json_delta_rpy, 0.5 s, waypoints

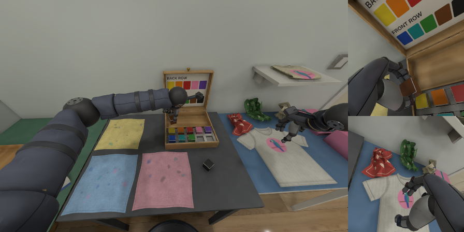R 498 -431 973, 0 0 -100, 96 -29 0, 51, tips 14 14 124, 24 80 125, 6 81 125, -9 40 66, -22 39 59. L 599 53 942, 0 0 -100, -92 -39 0, 31, tips 15 -23 124, 24 -70 125, 7 -70 125, -10 -42 56, -21 -42 51. Base. Head 5 42. Camera 134 7 1370, 74 7 -67, 9 -100 0

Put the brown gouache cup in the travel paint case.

{"right": {"position": {"x": 0.2, "y": -0.2, "z": -0.4}, "grip": 0.54, "thumb": {"thumb_x": 0.1, "thumb_y": -0.2, "thumb_z": 0.0}, "index": {"index_x": 0.0, "index_y": 0.2, "index_z": 0.0}, "middle": {"middle_x": 0.0, "middle_y": -0.2, "middle_z": -0.7}, "ring": {"ring_x": 0.0, "ring_y": 0.0, "ring_z": 0.1}, "little": {"little_x": 0.2, "little_y": 0.0, "little_z": 0.1}}, "left": {"position": {"x": -48.7, "y": -154.2, "z": -8.7}, "rotation": {"roll": 0.0, "pitch": 0.0, "yaw": -14.3}, "grip": 0.17, "thumb": {"thumb_x": 1.2, "thumb_y": -13.3, "thumb_z": -3.0}, "index": {"index_x": -1.0, "index_y": 7.7, "index_z": -1.8}, "middle": {"middle_x": -0.6, "middle_y": 6.6, "middle_z": -1.7}, "ring": {"ring_x": -0.5, "ring_y": 0.5, "ring_z": 0.4}, "little": {"little_x": 0.8, "little_y": 0.8, "little_z": 0.7}}, "head": {"pan": 0.1, "tilt": 0.0}}
